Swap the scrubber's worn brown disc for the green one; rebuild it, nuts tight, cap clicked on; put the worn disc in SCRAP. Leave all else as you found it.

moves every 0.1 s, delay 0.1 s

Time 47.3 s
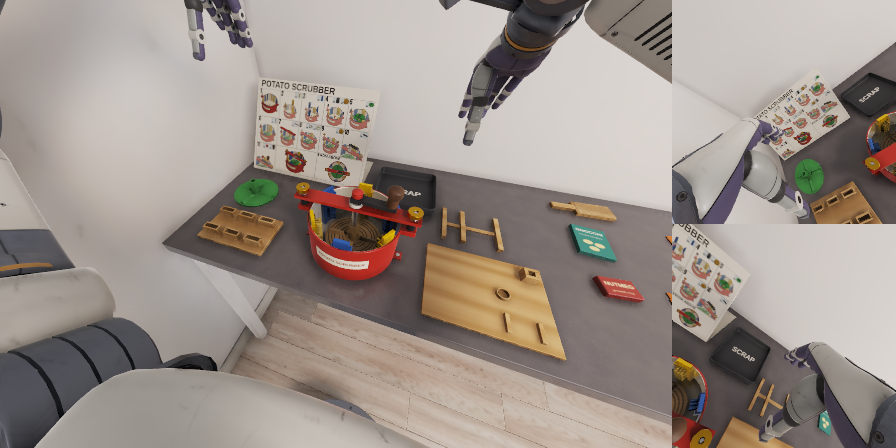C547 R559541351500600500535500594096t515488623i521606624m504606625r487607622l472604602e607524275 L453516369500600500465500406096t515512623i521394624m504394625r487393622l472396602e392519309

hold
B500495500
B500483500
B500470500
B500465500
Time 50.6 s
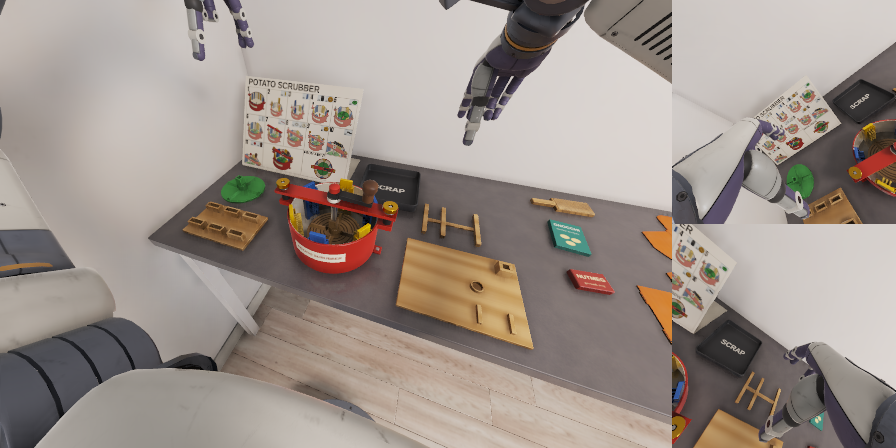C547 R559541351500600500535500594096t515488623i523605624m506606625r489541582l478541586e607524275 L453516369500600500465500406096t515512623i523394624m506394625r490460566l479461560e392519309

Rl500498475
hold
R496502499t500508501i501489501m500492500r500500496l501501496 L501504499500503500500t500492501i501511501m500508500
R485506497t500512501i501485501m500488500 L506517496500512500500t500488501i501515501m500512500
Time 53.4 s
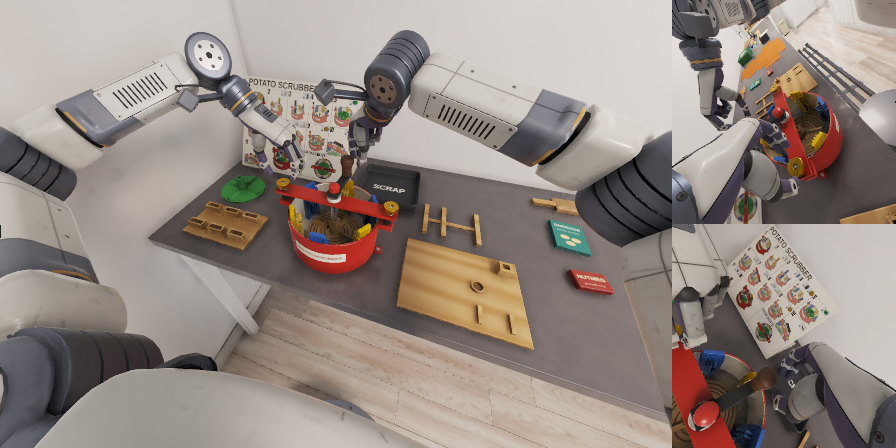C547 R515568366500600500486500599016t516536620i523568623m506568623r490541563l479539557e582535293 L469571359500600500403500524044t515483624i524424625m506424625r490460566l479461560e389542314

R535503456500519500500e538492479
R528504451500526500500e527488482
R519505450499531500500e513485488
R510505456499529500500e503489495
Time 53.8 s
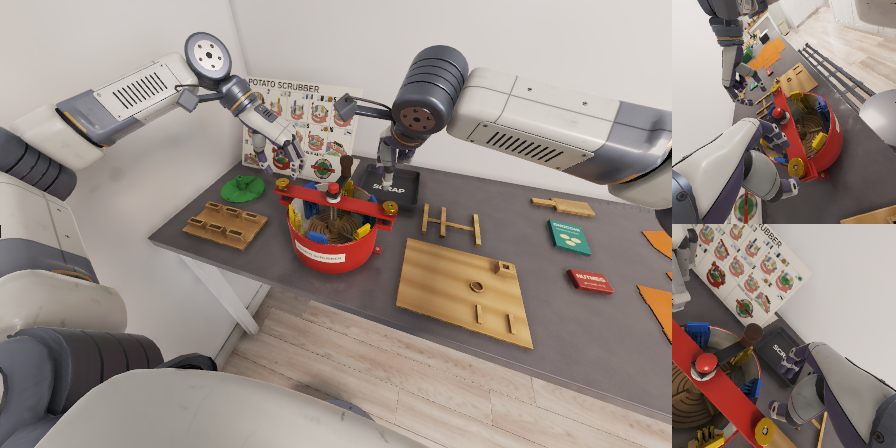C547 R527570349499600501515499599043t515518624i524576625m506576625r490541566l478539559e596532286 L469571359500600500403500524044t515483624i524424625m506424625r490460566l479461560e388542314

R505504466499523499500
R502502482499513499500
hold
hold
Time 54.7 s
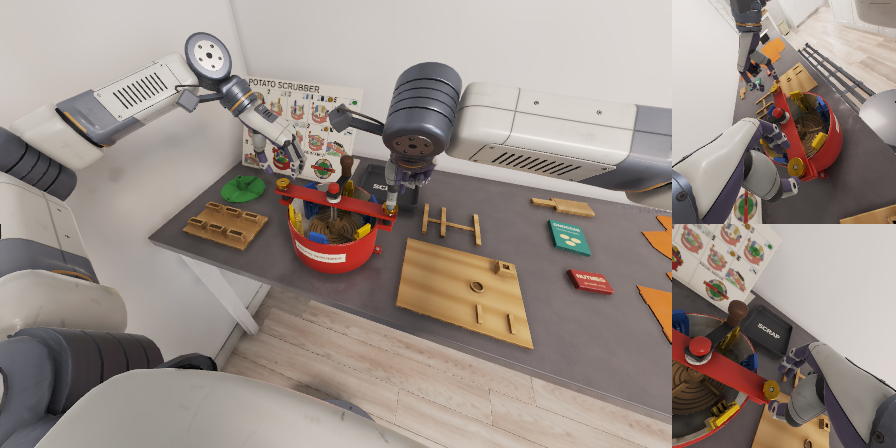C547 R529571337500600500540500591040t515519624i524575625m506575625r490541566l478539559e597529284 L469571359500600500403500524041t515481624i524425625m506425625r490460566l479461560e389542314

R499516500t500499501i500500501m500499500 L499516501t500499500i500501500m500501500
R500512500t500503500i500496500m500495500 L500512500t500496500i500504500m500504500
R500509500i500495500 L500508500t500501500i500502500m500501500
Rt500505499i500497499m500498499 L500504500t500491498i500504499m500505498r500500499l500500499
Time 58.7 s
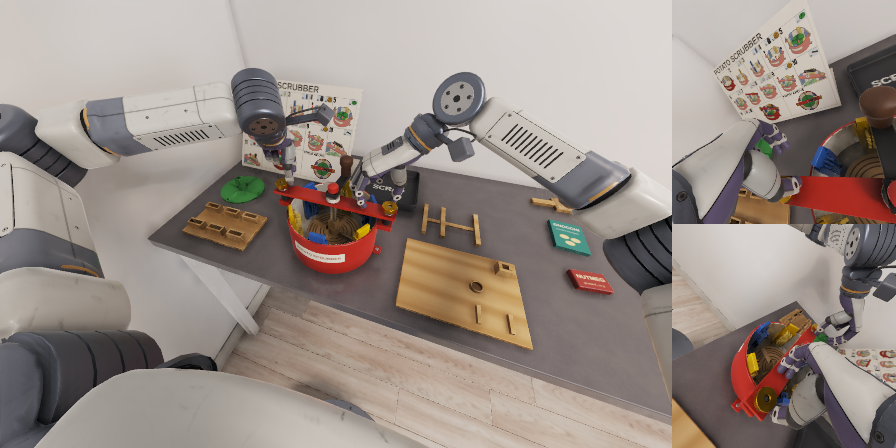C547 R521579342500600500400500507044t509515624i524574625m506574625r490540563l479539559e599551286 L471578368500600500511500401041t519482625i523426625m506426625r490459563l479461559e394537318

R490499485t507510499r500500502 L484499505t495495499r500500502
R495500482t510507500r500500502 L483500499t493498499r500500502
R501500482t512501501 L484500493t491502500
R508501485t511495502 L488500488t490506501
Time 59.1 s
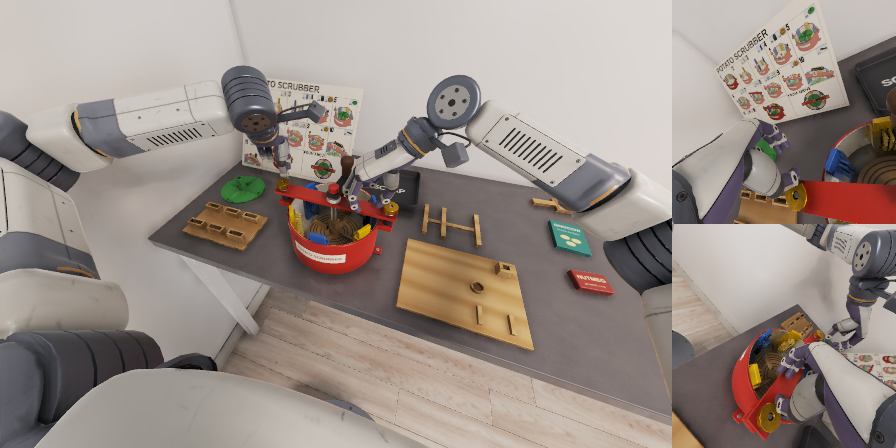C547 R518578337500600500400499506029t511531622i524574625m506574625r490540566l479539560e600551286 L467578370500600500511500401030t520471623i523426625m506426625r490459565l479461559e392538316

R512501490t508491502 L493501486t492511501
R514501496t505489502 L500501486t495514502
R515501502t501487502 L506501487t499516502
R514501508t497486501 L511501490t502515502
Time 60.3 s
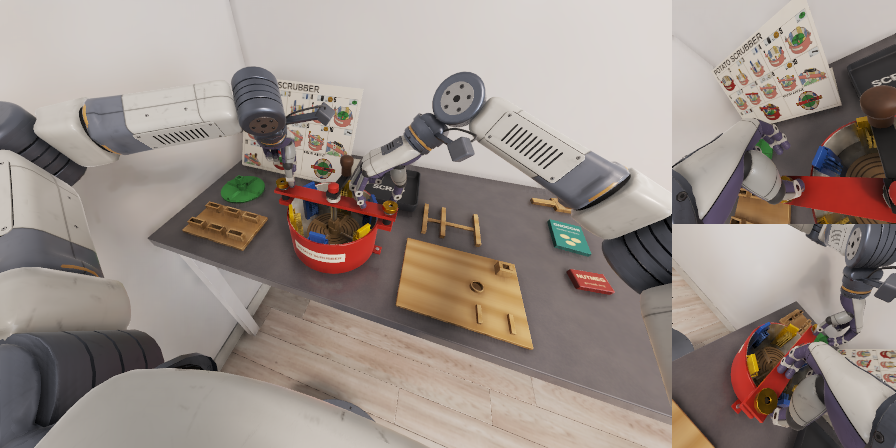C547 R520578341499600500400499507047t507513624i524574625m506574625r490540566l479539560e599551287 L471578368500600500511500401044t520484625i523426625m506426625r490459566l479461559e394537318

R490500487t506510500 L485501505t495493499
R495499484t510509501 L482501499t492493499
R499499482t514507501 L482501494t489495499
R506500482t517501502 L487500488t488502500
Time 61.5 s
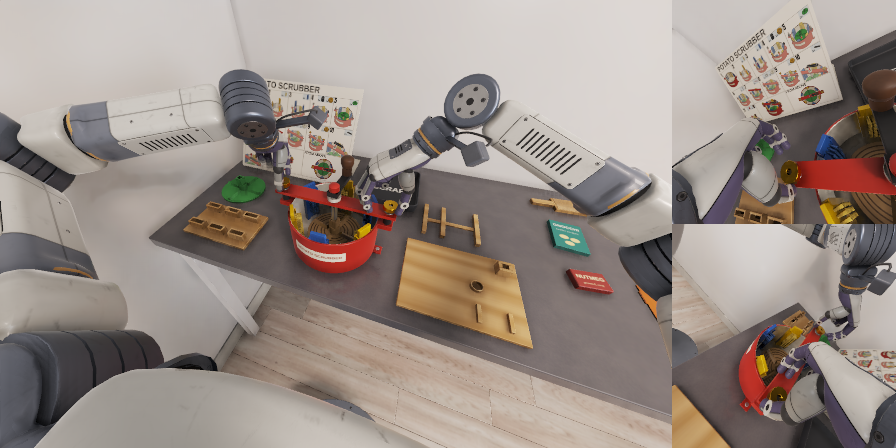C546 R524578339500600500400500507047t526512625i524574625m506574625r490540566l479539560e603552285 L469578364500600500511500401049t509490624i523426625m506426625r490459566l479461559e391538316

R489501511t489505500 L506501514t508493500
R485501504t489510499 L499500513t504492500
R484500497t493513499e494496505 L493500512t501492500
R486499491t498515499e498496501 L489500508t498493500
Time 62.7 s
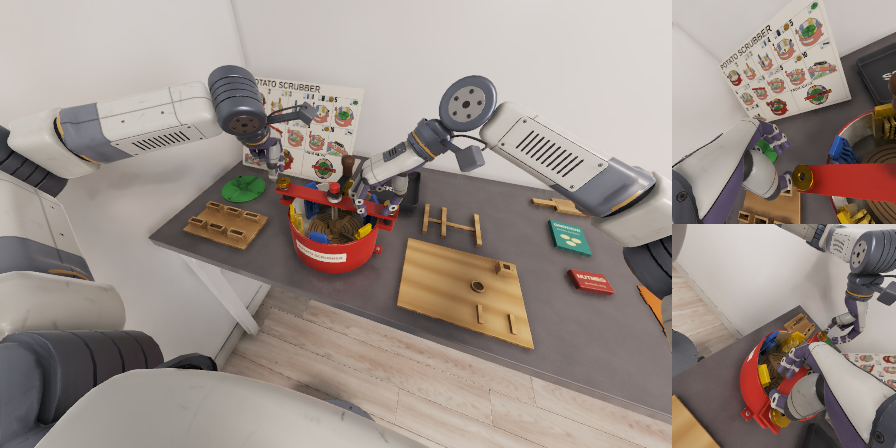C547 R522577334500600500400500507028t522531623i524574625m506574625r490540566l479539560e604551284 L464577366500600500511500401033t508474623i523426625m506426625r490459566l479461559e389539314

R511501512t496485502 L515501493t504512502
R507501510t493487501 L512501497t508507501
R503501507t492491501 Lt509501501
Rt490497500 Lt508497500
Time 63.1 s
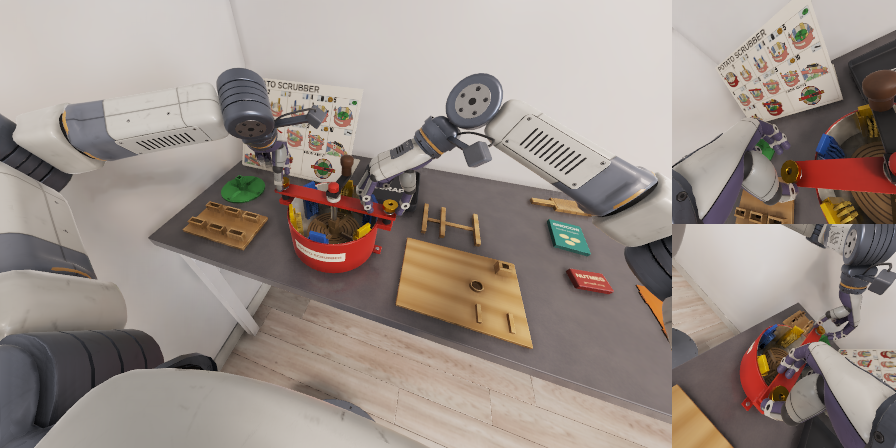C547 R525578338499600500400499507047t522512625i524574625m506574625r490540566l479539560e604552283 L468577363500600500511500401049t512490625i523426625m506426625r490459566l479461559e390538315

Rt490502500 Lt506494500
Rt491505499 Lt505492500
Rt493508499 Lt504490500
Rt495510499 Lt503490500
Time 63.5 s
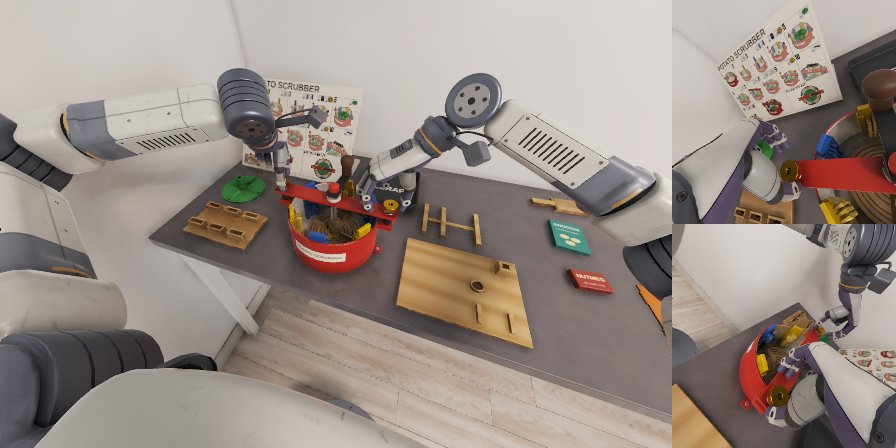C547 R525578338500600500400500507049t515510625i524574625m506574625r490540566l479539560e604552284 L468577363500600500511500401048t516489625i523426625m506426625r490459566l479461559e390538316

Rt496511499 Lt502489499
Rt497511499 Lt501488499
Rt499512499 Lt501487499
Rt500514499 Lt500486498
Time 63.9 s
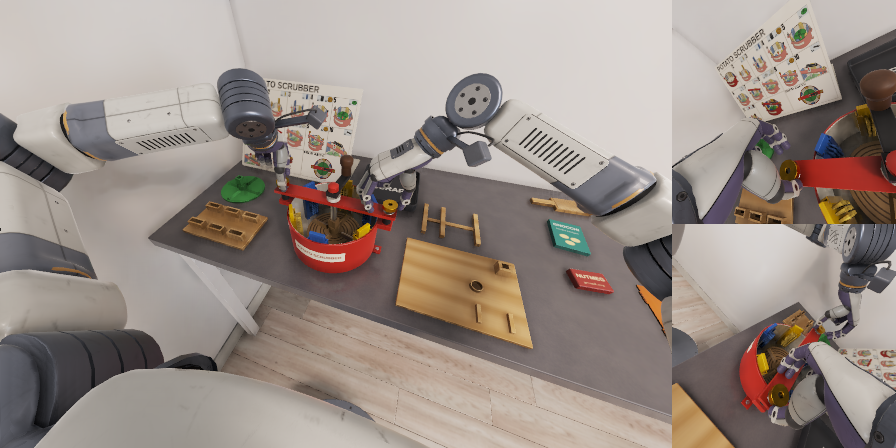C547 R525578338500600500400500507047t512512624i524574625m506574625r490540566l479539560e604552284 L468577363500600500511500401046t517487625i523426625m506426625r490459566l479461559e390538316

R498500502t501514499 L500500503t500486498
R496500507t501515499 L504500505t500485498
R493500512t501516498 L508500509t501484498
R488500513t501516498 L508500514
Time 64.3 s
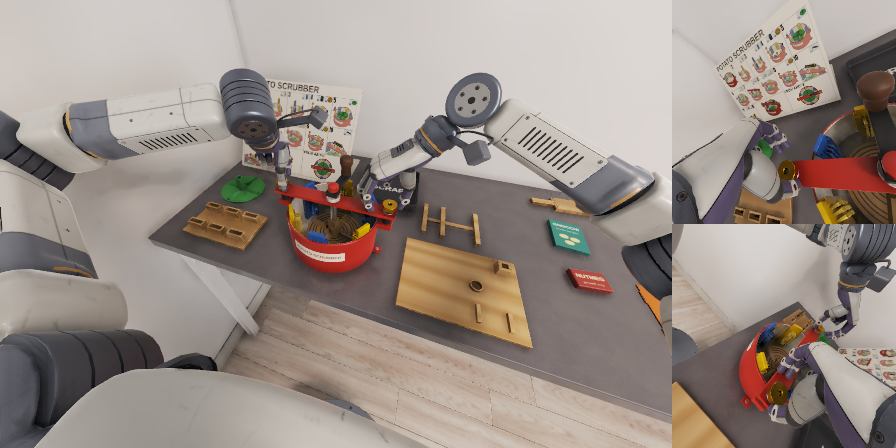C547 R525578339500600500400500507045t513514625i524574625m506574625r490540566l479539560e603552284 L469577363500600500511500401045t515485625i523426625m506426625r490459566l479461559e391538316

R485500509t502517498 L504501516t500484497
R483500502t505516498 L497501515t498486497
R483499495t507512498 L491500512t496493498
R487498488t507507499 L487499507t496501500
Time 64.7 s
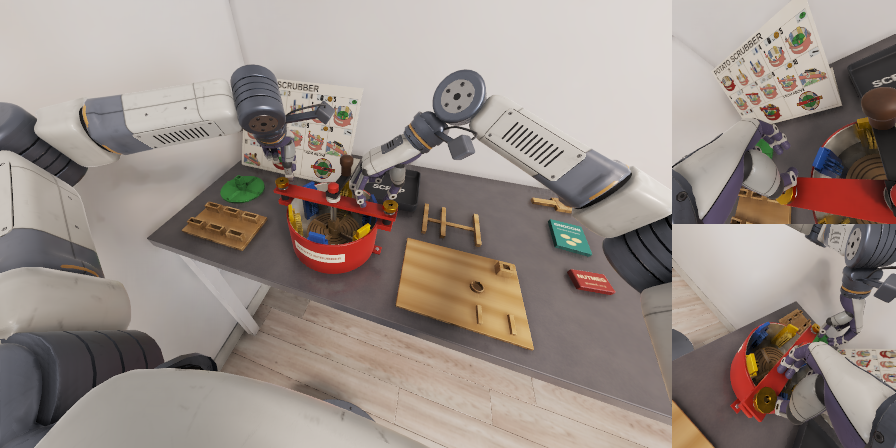C547 R520578341499600500400499507032t511527623i524574625m506574625r490540566l479539560e599551286 L471578368500600500511500401029t518469622i523426625m506426625r490459566l479461559e394537318

R493499484t507500500 L485499502t497505501
R501500484t504496501 L486500497t498509502
R505501486t501491502 L488501493t497511502
R509500490t500488502e512499492 L492501488t497513503
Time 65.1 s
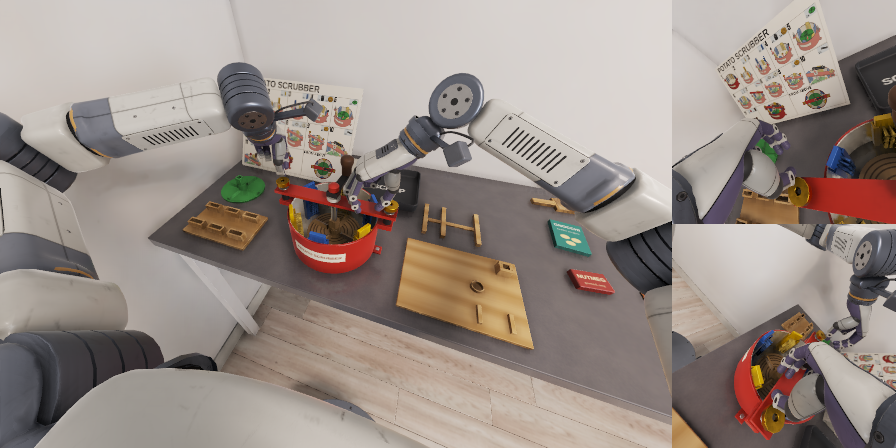C547 R518577336500600500400500507027t517532622i524574625m506574625r490540566l479539560e601551285 L465577369500600500511500401028t516469622i523426625m506426625r490459566l479461559e390539315

R513501494t499485502e511499493 L497501485t497516503
R516501501t498484502 L505501484t499518503
R517501507t496483502 L512501487t502517502
R514501514t493483502 L517501493t505513501
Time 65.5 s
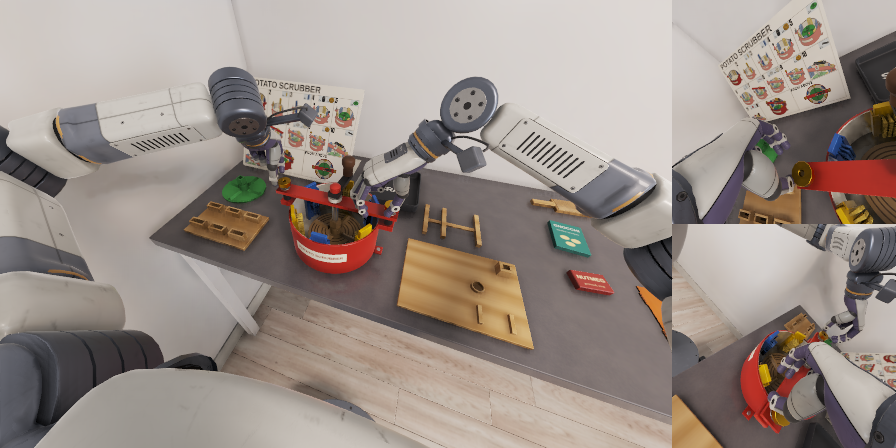C547 R522578335500600500400500507033t522526623i524574625m506574625r490540566l479539560e605552284 L465578365500600500511500401040t509481625i523426625m506426625r490459566l479461559e389539314

R508502519t490486501 L518501501t506506500
R499502519t489493500 L515502507t505500500
R491501515t492500499 L511501510t504496500
R487499507t498505499 L504500511t502493500
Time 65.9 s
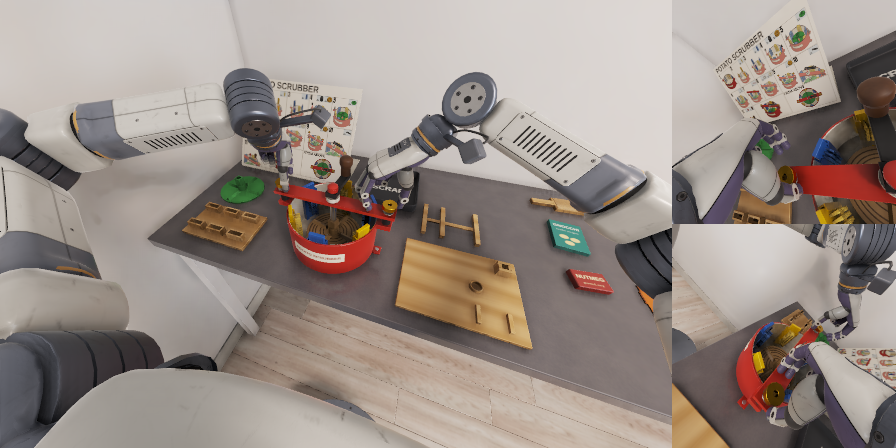C547 R524578340499600500400499507050t513509625i524574625m506574625r490540566l479539560e602552284 L470578364500600500511500401051t516492625i523426625m506426625r490459566l479461559e392538317

R487499502t501508500 L500499512t501491499
R488500496t504510500 L493500512t499490499e498497497
R488500490t506512500 L488500510t497489499e493500494
R491500485t509513500 L483500504t494490499e489503491
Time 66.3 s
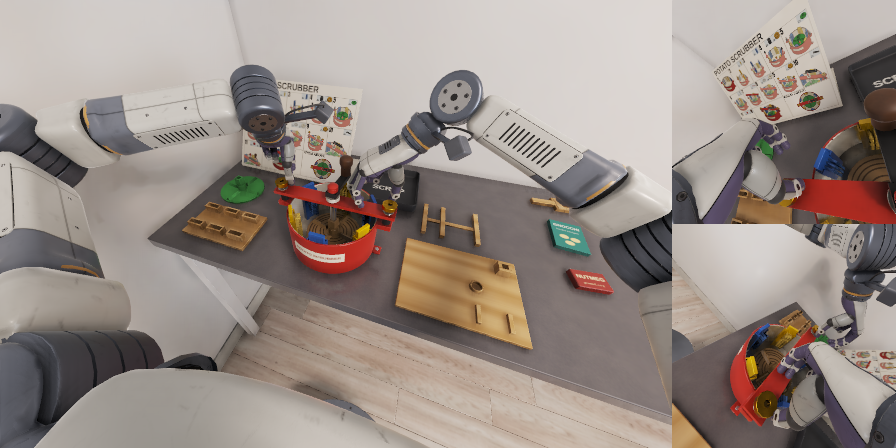C547 R519578341500600500400500507049t507510624i524574625m506574625r490540566l479539560e598551287 L470578369500600500511500401045t522486624i523426625m506426625r490459566l479461559e393537318

R494499481t513514500 L480500497t491492499e487505489
R500499480t518513501 L482500490t489497499
R506499481t523509501e513499491 L488500484t489503500
R514501487t523499502 L497499482t492508501
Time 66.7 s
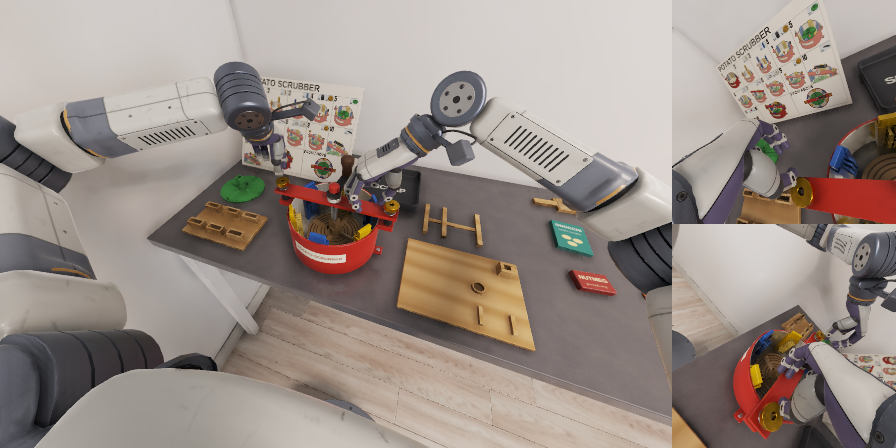C547 R519577335500600500400500506027t513532622i524574625m506575625r490540566l479539560e602551284 L465577368500600500511500401029t514470622i523426625m506426625r490459566l479461559e390538314

R518502498t514493501 L505500484t496511502
R515502508t503492501 L512501490t500511502
R509500513t493492501 L515501493t504510502
R503499514t489493501 L516500498t509508502
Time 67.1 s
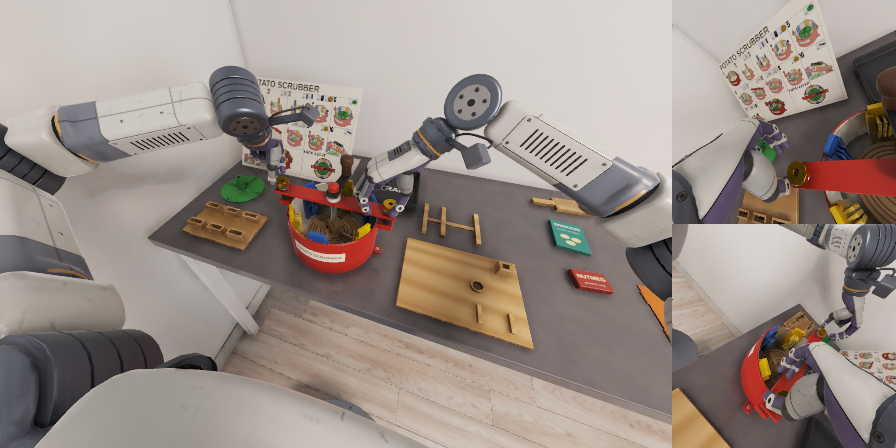C547 R524577336500600500400500507034t528525623i524574625m506575625r490540566l479539560e604551283 L466577364500600500511500401039t504480623i523426625m506426625r490459566l479461559e389538314

R499500515t487494501 L517500504t512503501
R495501516 L514501511t513498501
R488501513t486505499 L508501516t511493500
R484501504t493508499 L498501515t506491500
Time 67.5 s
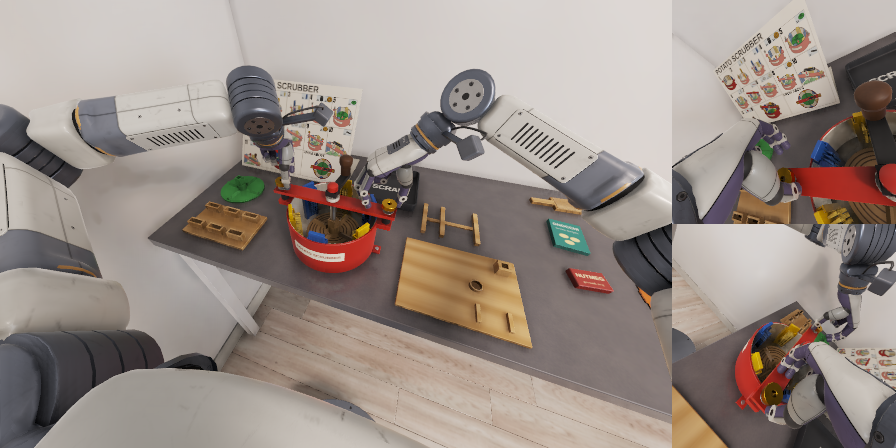C547 R522577341499600500400499507046t513513625i524574625m506575625r490540566l479539560e599551286 L471577366499600500511500401047t518487625i523426625m506426625r490459566l479461559e393537318

R484499495t497508499 L491499511t502492500
R489499489t501506500 L488499506t498493500
R494499486t505504500 L485499503t494494499
R499500484t509501501 L484500498t492496499
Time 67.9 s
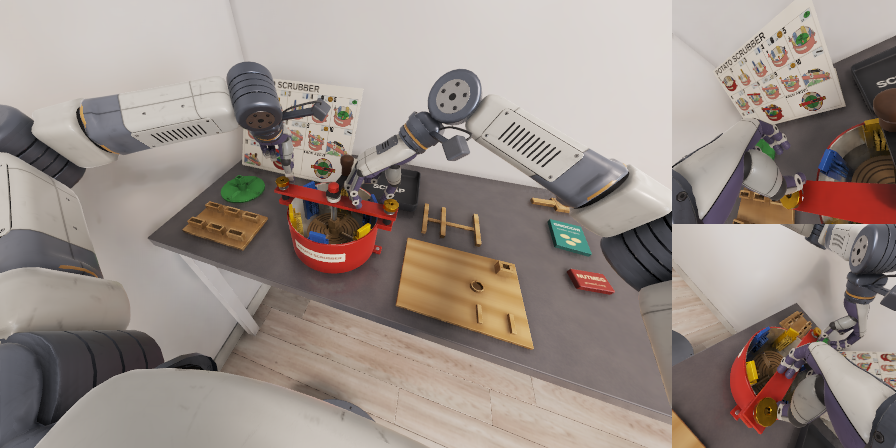C547 R518577340500600500400500507036t504523623i524574625m506575625r490540566l479539560e598551287 L469577369500600500511500401039t525480625i523426625m506426625r490459566l479461559e393537318

R504500483t512497502e513499492 L484500491t490500500
R510500486t511491502e513497491 L489501485t487505501
R515501492t509488502e513501491 L496502483t487511502
R517502501t504487502e508504495 L505503485t491516502
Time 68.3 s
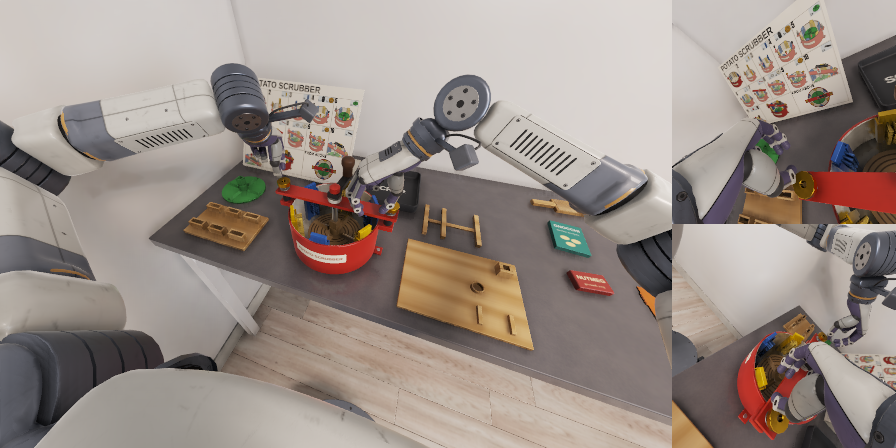C547 R520577335500600500400500507031t518528623i524574625m506575625r490540566l479539560e603551285 L464577367500600500512500401027t515467622i523426625m506426625r490459566l479461559e390539314

R515502508t499488501e504503498 L511502488t497518502
R510502514t496491501e498501502 L515502493t502515501
R505501516t493495500e494500505 L517501498t507510501
R498501516t492501500e490499508 L517500505t510504501
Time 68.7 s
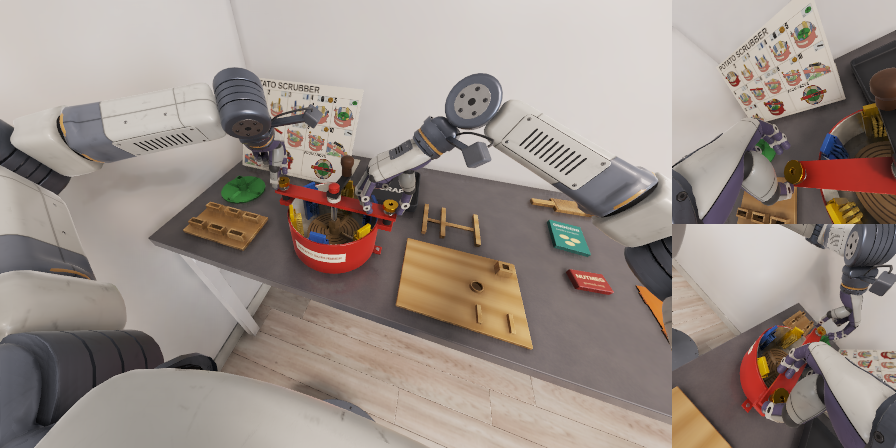C547 R524577338500600500400500507049t521510625i524574625m506575625r490540566l479539560e603552284 L468577364500600500511500401049t506489624i523426625m506426625r490459566l479461559e391538316

R493501514t492505500e487499508 L513501510t510498501
R488501509t495509500e489499508 L506501513t508493501
R485500503t498510500e491498506 L499501513t505490500e503499502
R486499495t501510500 L492499511t502489500e497498497
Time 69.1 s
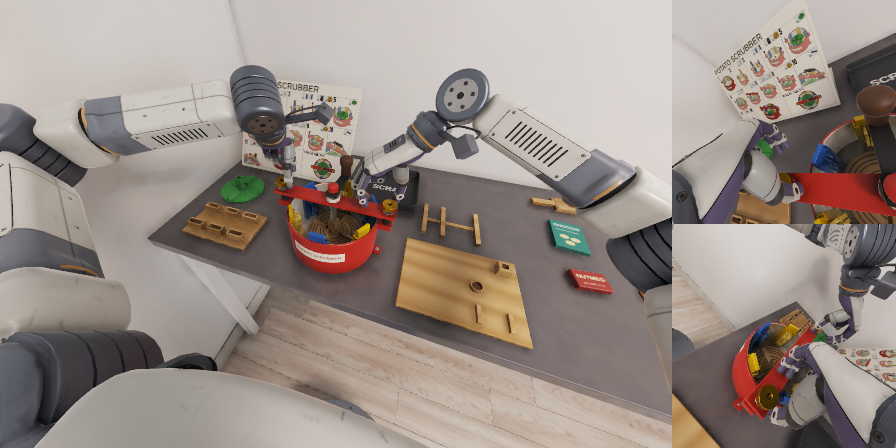C547 R522578341500600500400500507047t510512625i524574625m506575625r490540566l479539560e600551286 L471578367500600500511500401050t518490625i523426625m506426625r490459566l479461559e394538318

R488500489t504509499 L487499508t498489499
R493500485t508506500 L484499503t495490499
R498501483t511503500 L482500497t491493499
R505501484t511497501 L485500490t490501500
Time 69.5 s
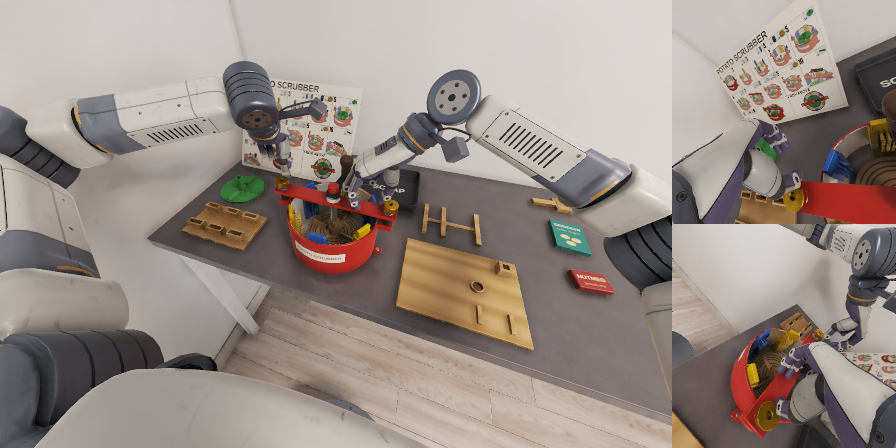C547 R518577338500600500400500506032t510528623i524574625m506575625r490540566l479539560e599550286 L467577370500600500511500401033t522474623i523426625m506426625r490459566l479461559e392537316

R511501487t508493501 L491500486t492506501
R515501494t504491501 L499501485t495509502
R516501501t500491501 L505501486t499510502
R514501508t497491501 L511501489t503510501
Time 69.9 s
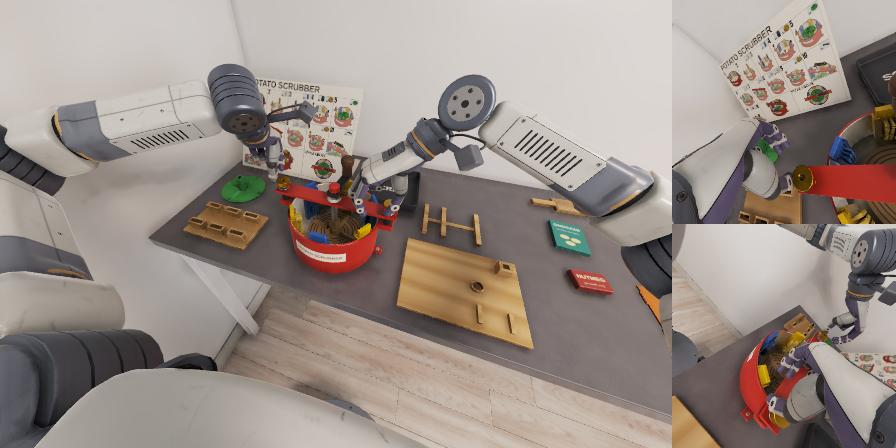C547 R522577335500600500400500507037t522522624i524574625m506575625r490540566l479539560e604551284 L464577365500600500511500401037t508477624i523426625m506426625r490459566l479461559e388539314

R510501512t495494501 L515501493t506507501
R506501511t492497501 L512501497t508503501
R502501507t491502500 Lt508498500
Rt492505500 Lt507494500
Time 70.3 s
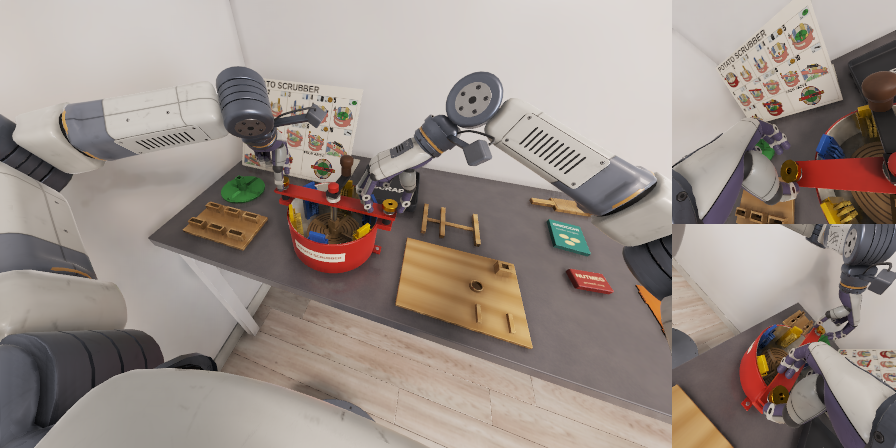C547 R524577337500600500400500507047t518512625i524574625m506575625r490540566l479539560e603552284 L468577363500600500511500401048t512489625i523426625m506426625r490459566l479461559e390538315

Rt495507499 Lt505492500
Rt498508499 L500500501t503491500
Rt500510499 Lt501490499
Rt501511499 Lt499489499
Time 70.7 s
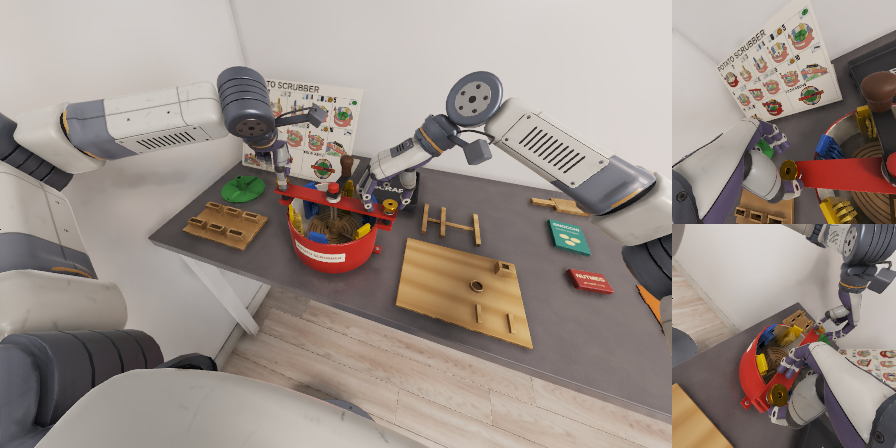C547 R525577338500600500400500507047t512512625i524574625m506575625r490540566l479539560e603552284 L468577363500600500511500401046t519487625i523426625m506426625r490459566l479461559e390538316

Rt502512499 Lt498488499
Rt503512499 Lt497488499
R500500500t503506500 L498500499t496494499m500501500
R507499500t504509499i499497500m500498500r500500499l500500499 L498500492t497492499i500502500m500503499r500500499l500500499
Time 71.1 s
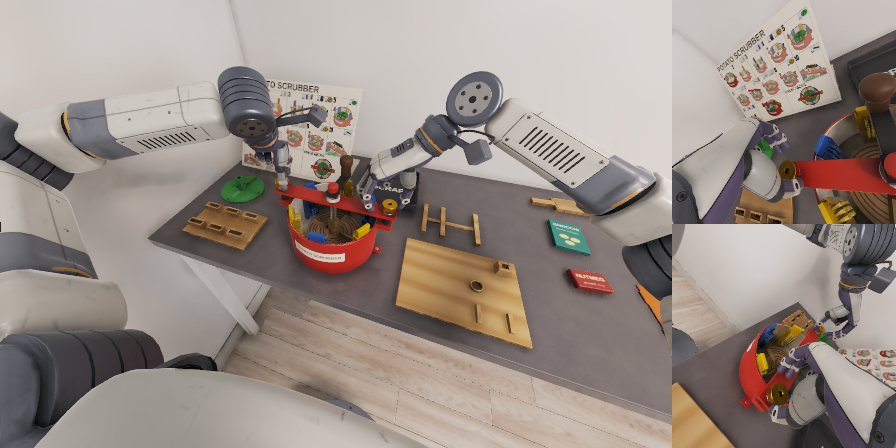C547 R525577338500600500400500507045t512514624i524574625m506575625r490540566l479539560e603552284 L468577363500600500511500401045t519485625i523426625m506426625r490459566l479461559e390538316

R512499500t503514498i499495499m500495499r500500497l500500497 L499500487t498486497i500505499m500506498r500500497l501500498
Rt502518497i499492499m500492498l501500497 Lt499482497i500508499m500508498l501500497
R505500499r500500497 L501499495r500500497l501499497
R501500500t500496501i500503501m500503501r500500499 Lt499505501i500497501m500496501r500500499l500500499
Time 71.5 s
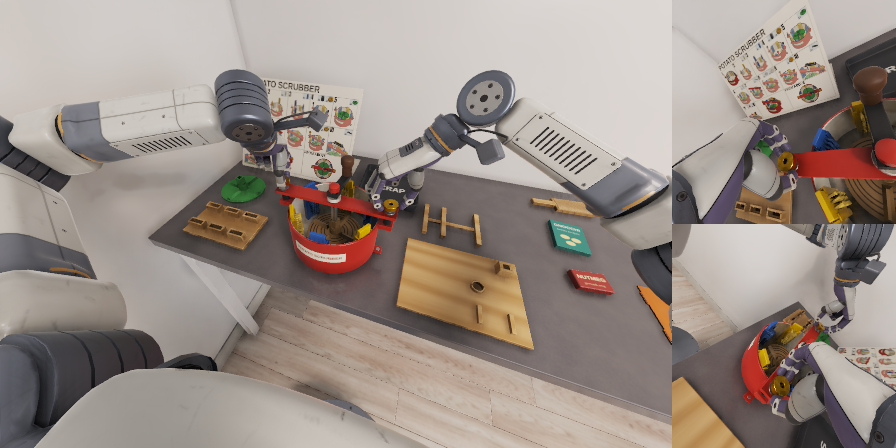C547 R529577338500600500400500507027t515526623i523568624m506568624r490540563l479539557e606552282 L468577359500600500511500401027t516473623i523431624m506431624r490459563l479461557e390538315

Rt500496501i500502500m500502501r500500503l500500503 Lt500502501i500498501m500500501r500500503l500500503
Rt501503500i500497500m500498500r500500502l500500502 Lt500495500i500502500m500503500r500500502l500500501
Rt501513497i500493499m500493499r500501498l500501499 Lt501486497i499507499m499508498r500499498l500499498
Rt500500501i500501501m500500501r500500499l500500499 Lt501485496i499508498m499508497r500500497l501500497
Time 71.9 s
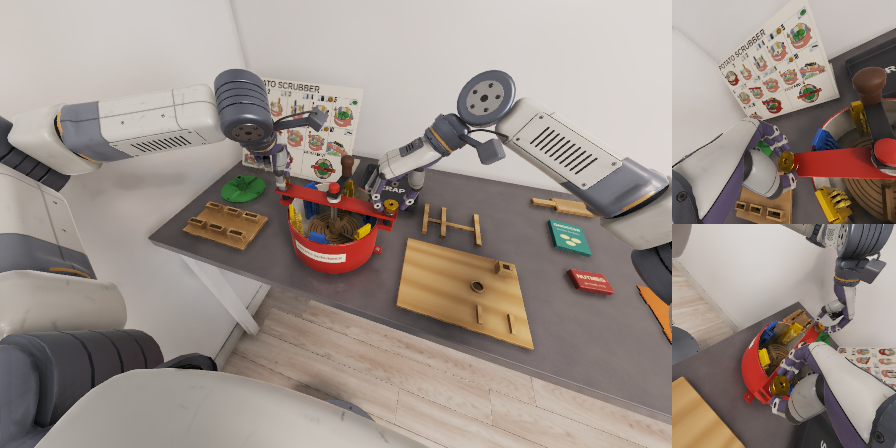C547 R529577338500600500400500507028t515526624i523569625m506569624r490540565l479539559e606552282 L468577359500600500511500401028t516473624i523431625m506431625r490460564l479461558e390538315

Rt500499501i500501501r500500502l500500502 Lt501485496i499508498m500509497r500500497l501499498
Rt500505499i500497499m500498499r500500502l500500502 Lr500500497l501499498
Rt501514496i499492498m500493498r500501498l500501498 Lm500508498l500500498
Rt501518495i499491498m500491497r500500497l501500497 Lr500500497l500500498
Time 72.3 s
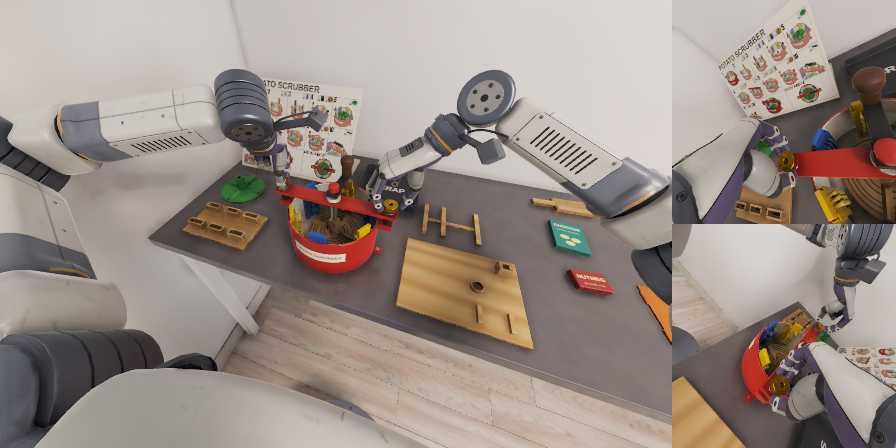C547 R529577338500600500400500507027t515527624i524568625m506568625r490540565l479539559e606552282 L468577359500600500511500401025t516472624i523432625m506432624r490459560l479460554e390538315

Rm500493498r500500497l501500497 Lr500499497l500500498
R500498500r500500497l500500498 L500498500
R500497500i499492498l500500498 L500497500
Rr500500497l500500498 Lt500485496r499499499l500499499
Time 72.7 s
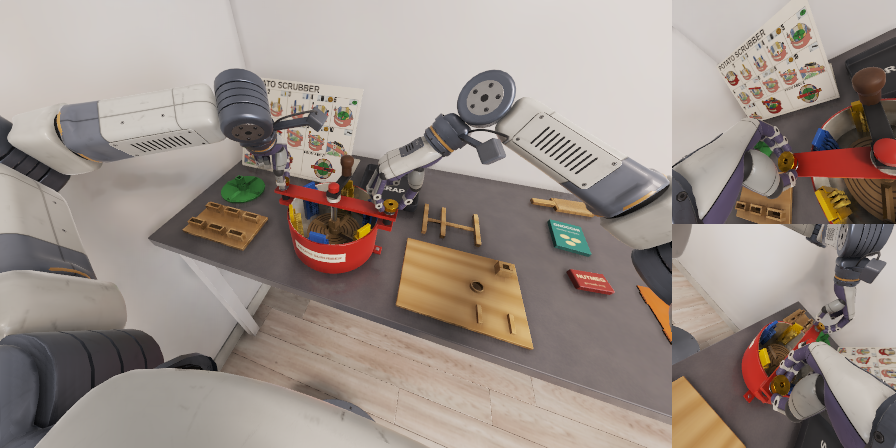C547 R529577338500600500400500507024t515528624i524568625m506567625r490540561l479540555e606552282 L468577359500600500511500401025t516472624i523432625m506432625r490458557l479460552e390538315

Rt502515496r500500497l500501498
hold
Rr499501498l500501498
hold
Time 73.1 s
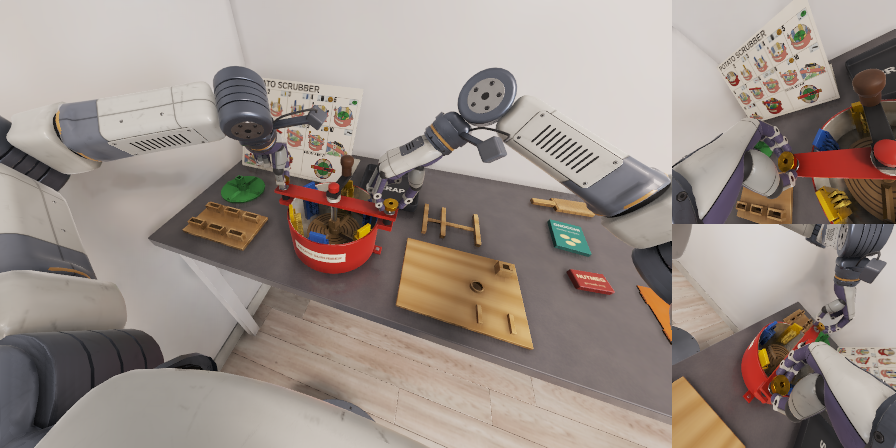C547 R529576338500600500400500507024t515528624i524568625m506567625r490541558l479541553e606552282 L468576359500600500511500401025t515472624i523432625m506432625r490458557l478459551e390537315

R502494499500502500500 L499494502500502500500
R504487498500505500500r500501499l500501499e506489495 L499487504500506500500e499499498
R514486495500517500500 L496486512500519500500e489501489
R525492491500532500500 L493491521500534500500e482507482
R534500487500544500500 L491497528500544500500
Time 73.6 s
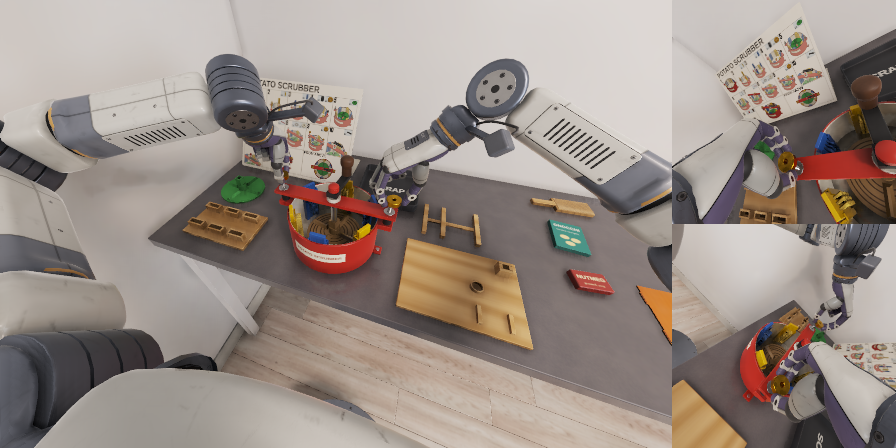C547 R531573337500600500401500516024t515528624i524568625m506567625r490542556l478542551e608549280 L468573361500600500501500400025t515473624i523433625m506433625r490458557l478459551e389537313

R536504486500547500500 L493499530500547499500
R534512487500546500500 L496505530500545499500
R532520489500544500500 L499511530501541499500
R530533489500542500500 L508523530501537499500
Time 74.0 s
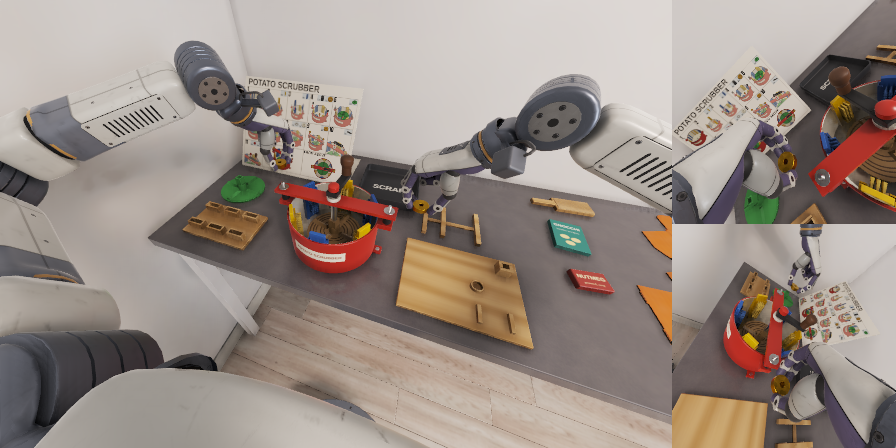C547 R544574332500600500428500569024t515528624i524568625m506567625r490542556l478542551e623545264 L465572372499600499444499417025t515473624i523433625m506433625r490458557l478459551e384541309

R529545489499543500500 L516535531501537499500
R528553490499543501500e509514485 L523544531500536500500e531509531
R527556491500543501500 L525548532501537500500
R521552493501533500500 L525548532501536500500
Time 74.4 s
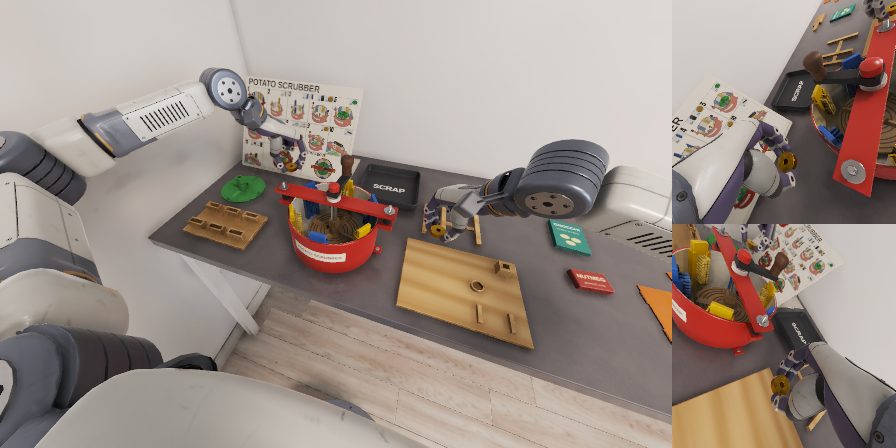C547 R555590327500600499476501597024t515528624i524568625m506567625r490542556l478542551e629549255 L471584384500600499411499454025t515473624i523433625m506433625r490458557l478459551e391545317

R512548495500519499500 L524549530501536500500
R505538498500508499500 L518547523501528500500
R502527500 L511545513501517500500
R500513500 L503535505e514513507
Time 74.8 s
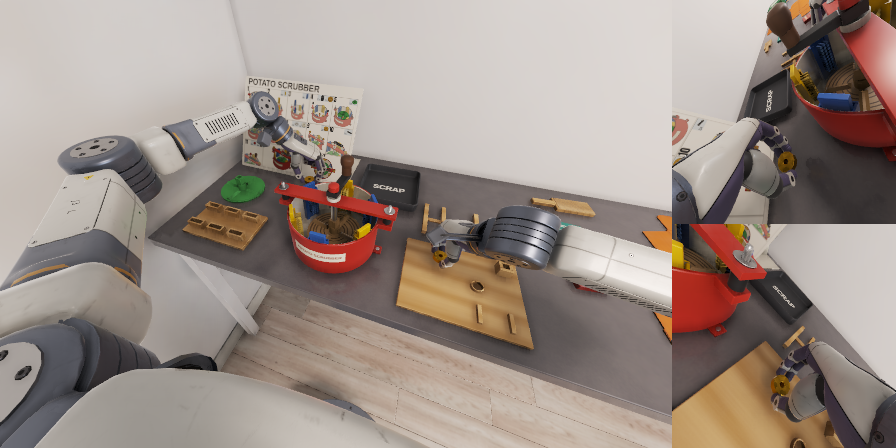C547 R561609325500600500508500600024t515528624i524568625m506567625r490542556l478542551e629557253 L480603394500600499400500497025t515473624i523433625m506433625r490458557l478459551e410553330

R499504499e500500500 L500525501
L499512500
L500505500
hold
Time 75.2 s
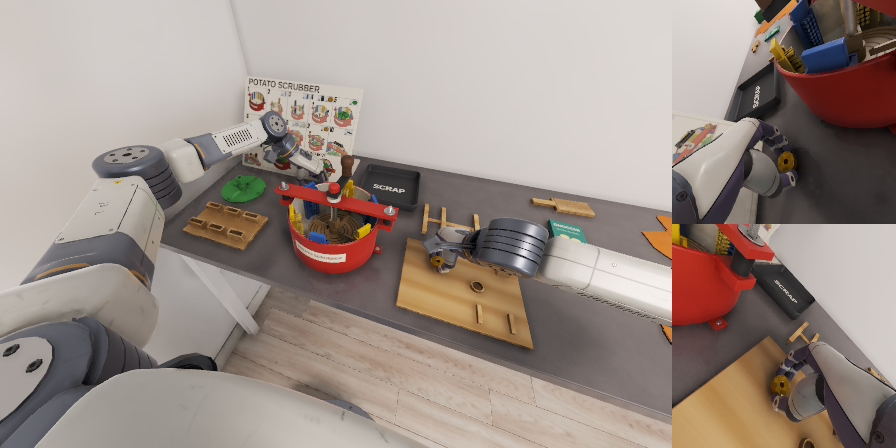C547 R561613325500600500508500600024t515528624i524568625m506567625r490542556l478542551e629559254 L481614396500600500400500503025t515473624i523433625m506433625r490458557l478459551e414557332

hold
Rt502514496r500501500 L500500500t500486496i500505499m500507498r500499499
Rt501506498i500497499m500497499 Lt500494499i500502500m500503499
Rt500499500i500501500m500501500r500499500 Lt500501500i500499500m500499500r500501500
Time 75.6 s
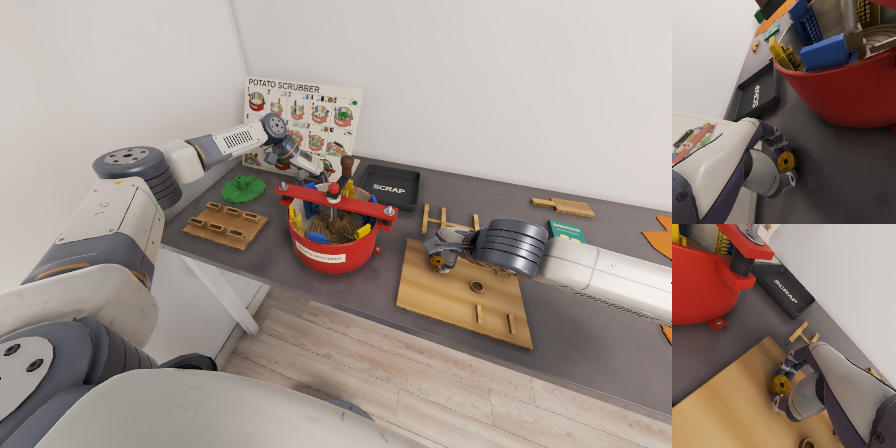C547 R561613325500600500508500600025t515528624i524568625m506567625r490542556l478542551e629559253 L481615396500600500400500503025t515473624i524433625m506433625r490457556l478459551e414557332

Rt500498500i500503500m500503500r500499500 Lt500503500i500498500m500498500r500501500
Rt500497500i500504500m500504500 Lt500503500i500497500m500497500
hold
Rt500497500r500500501l500500501 Lt500502500i500499500m500498500r500500501l500500501
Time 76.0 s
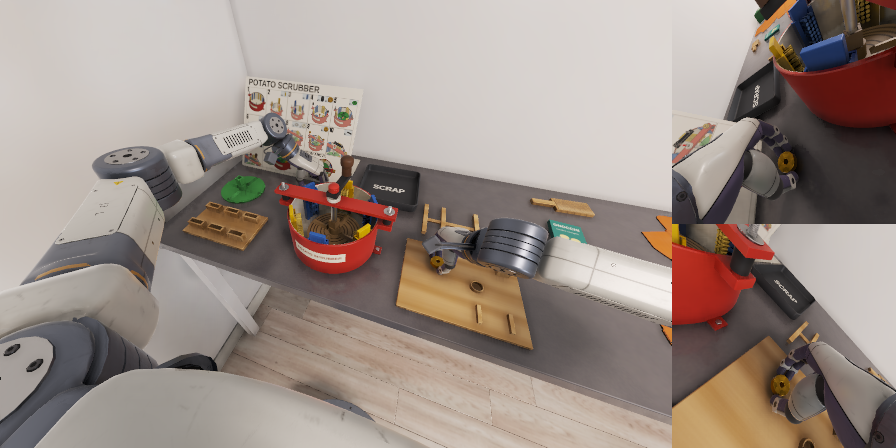C547 R561613325500600500508500600031t515525624i524571625m506571625r490541556l478542551e629559253 L481615396499600500400499503031t515476624i524430625m506430625r490458556l478459551e414557332

Rr500500503l501498503 Lt500502500i500499500r500501502l500500503
Rt500496500i500502500m500502500r500499503l501497504 Lt500503500i500498500m500498500r500501506l500501503
R500491500t500492500i500506500m500507500r500499507l500499504 L499490500t500508500i500493500m500493500r500501504l501502505
R499477501r500499505l500499503 L499475499i500493500
R495462502500502500500r500500504 L495460493500493500500r500500502l500500503
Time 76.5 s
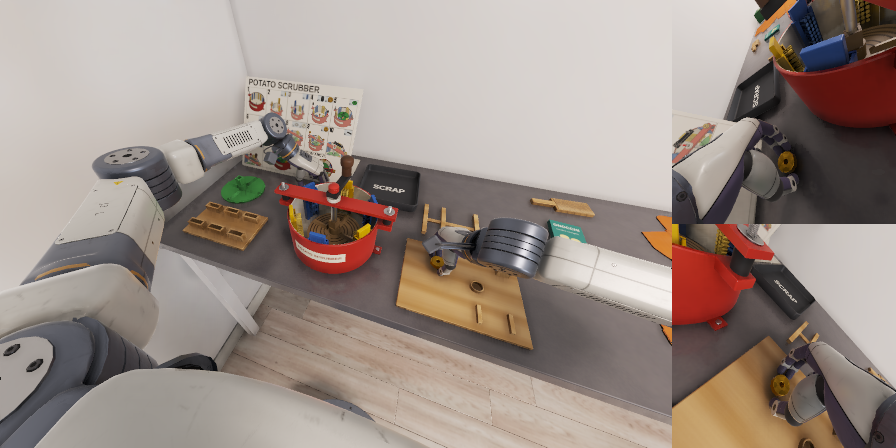C547 R561612325500600500508500600039t515520624i524574625m506574625r490540560l478539555e629558253 L481614396499600500400499503038t515480624i524427625m506426625r490459561l478460555e414557332

R489452504500504500500r500500502l500500502 L489451485500484500500r500500502l500500502
R482448506500506500500r500500502l500500502 L480449478500474500500r500500502
R477447508500507500500e481468528 L476450473500468499500r500500502l501500501
R473450510500508500500l501500502e476466531 L474453470500465499500r500500502l501500501
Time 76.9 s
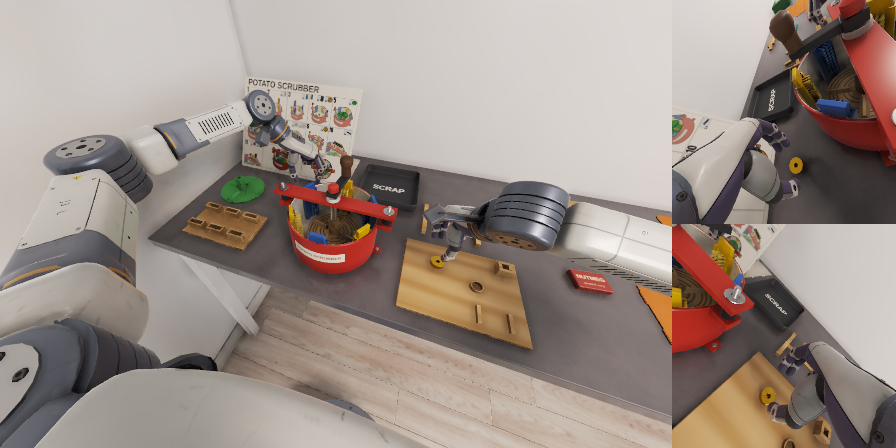C547 R558595327500600500513500599048t515515624i524578625m506578625r490540565l478539558e626551258 L477596391499600500401499484048t515485624i524422625m506422625r490459563l478461558e403550326

R472451511500509500500e471465532 L475452468500463499500r500500502
R467461512500509500500 L479457465499462500500
R461471514500508500500 L485464461499462500500
R456485515499507500500 L496477456499461500500
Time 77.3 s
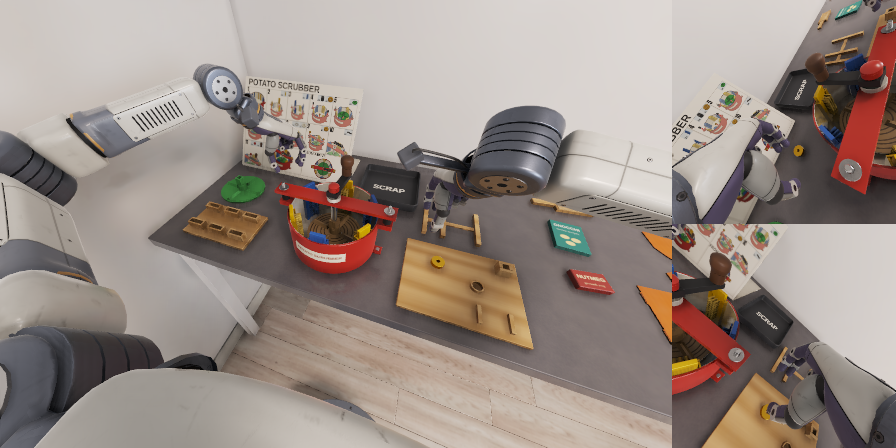C547 R547576331500600500524500597048t515515624i524578625m506579625r490540566l479539559e616538271 L467578379500600501420500440048t515485624i524422625m506422625r490460565l479461559e386543312

R456494516500507500500t500502500i500498500m500498500 L506490453499461500500t500497500i500502500m500502500
R466508512500505500500t500505500 L510505461499468500500t500495500e499494498
R480520507t500501500i500499500m500500501 L508519474500480500500t500499500i500501500m500501500e499497499
R492525503500501500500t500502500i500498500m500499500 L505525487500490500500t500496500i500502500m500502500
